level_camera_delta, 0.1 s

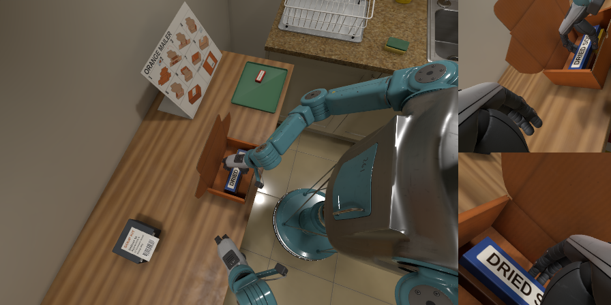R -27 820 261, 0 100 0, -95 0 32, 47, tips 15 16 125, 21 77 126, 4 78 126. L -39 710 -31, 0 100 0, 66 0 -75, 40, tips 15 -19 124, 21 -74 126, 4 -74 125. Base. Camera 1762, -6 92 38, 100 7 0

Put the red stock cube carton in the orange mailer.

R500500500500500500503t500498500i500502500m500501500 L500500500500500500499t500500500i500500500m500500500 B500500500
